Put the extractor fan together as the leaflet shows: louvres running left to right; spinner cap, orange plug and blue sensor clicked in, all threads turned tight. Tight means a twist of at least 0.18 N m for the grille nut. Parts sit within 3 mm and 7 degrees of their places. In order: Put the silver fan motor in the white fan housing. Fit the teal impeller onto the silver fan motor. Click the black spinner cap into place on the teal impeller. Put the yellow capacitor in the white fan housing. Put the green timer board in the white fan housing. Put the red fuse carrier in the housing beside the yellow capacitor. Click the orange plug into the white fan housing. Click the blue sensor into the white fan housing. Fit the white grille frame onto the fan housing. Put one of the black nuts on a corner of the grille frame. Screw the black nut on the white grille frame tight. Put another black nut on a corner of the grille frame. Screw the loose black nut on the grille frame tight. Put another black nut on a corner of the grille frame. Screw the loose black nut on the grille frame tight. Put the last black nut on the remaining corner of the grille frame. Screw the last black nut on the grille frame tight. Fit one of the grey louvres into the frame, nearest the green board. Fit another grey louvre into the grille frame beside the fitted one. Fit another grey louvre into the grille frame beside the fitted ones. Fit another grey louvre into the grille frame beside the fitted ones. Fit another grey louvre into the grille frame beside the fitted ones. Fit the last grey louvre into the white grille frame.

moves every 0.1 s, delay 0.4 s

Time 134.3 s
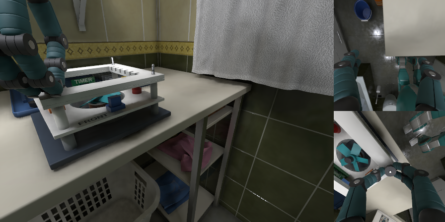C526 R463515298500600500506500400015t500484645i512515647m488516647e520456347 L402502243501600500577499564126t500575645i512426647m488426647e374471179 E460526

R500499500500560500500
R500499500500559500500
R500500500501559500500e499492498
R499500500501560500500
R499499500501560501500
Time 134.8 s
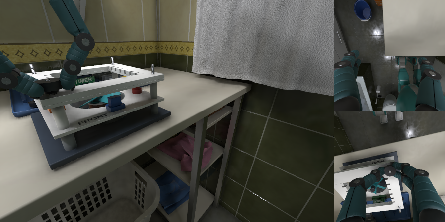C526 R464515297500600500413500451015t500483645i512515646m488515646e520453347 L402502243501600500577499564126t500575645i512426647m488426647e374472179 E460526

R499499500500560501500e500493498
R499499500500560500500t500513495i500492498m500491497
R499499500500560500500
R499499500500560500500e500492498
R499500500500558501500t500510496i500494497m500493497
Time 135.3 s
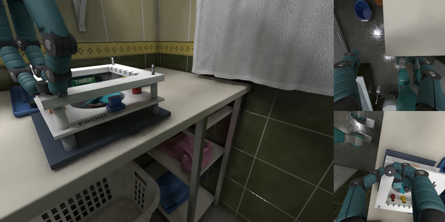C526 R464515297500600500417500556015t500483645i512515646m488515646e520451346 L402502243501600500577499564126t500575645i512426647m488426647e374472179 E460526

R499500500501548500500t500503499i500498499m500497499
R499499500500534500500t500499500i500501500m500501500
R500499500500518500500t500498500i500502500m500502500
R500500500t500497500i500503500m500503500
Rt500496500i500504500m500503500
